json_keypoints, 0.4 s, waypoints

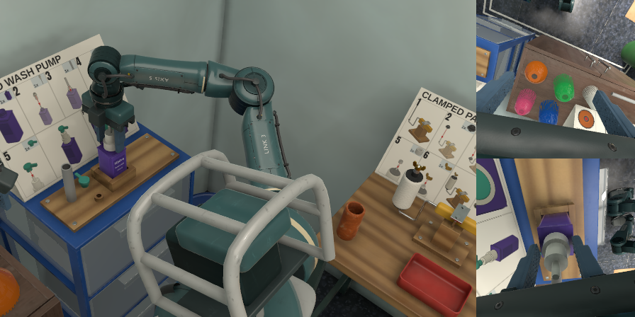R 500 -295 129, 1 0 -100, -100 7 -1, 45. L 397 125 327, 0 0 -100, 0 100 0, 110. Base. Camera -113 385 960, 29 -67 -69, -87 -48 11
{"right": {"points": [498.1, -294.9, 249.2, 532.1, -296.9, 129.6, 467.1, -292.5, 128.8]}, "left": {"points": [397.3, 125.5, 446.6, 397.2, 190.4, 326.6, 397.4, 60.4, 326.7]}, "base": [0.0, 0.0, 0.000]}

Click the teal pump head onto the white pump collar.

{"right": {"points": [498.0, -295.3, 264.7, 532.1, -294.1, 145.1, 467.0, -295.8, 144.3]}, "left": {"points": [397.3, 125.5, 446.5, 397.2, 190.4, 326.5, 397.4, 60.4, 326.6]}, "base": [-0.2, 0.1, 0.000]}
